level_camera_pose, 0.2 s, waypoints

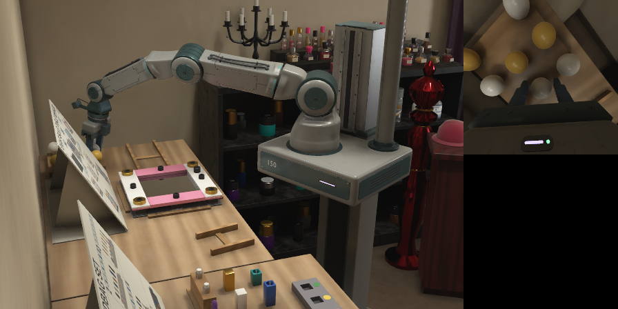R -472 721 1846, -21 98 7, 31 -1 95, 52. Base. Camera 760, 0 37 93, 100 0 0
R382680712479598507531499595052 B500500500

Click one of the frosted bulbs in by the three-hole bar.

R382680712479598507531499595000
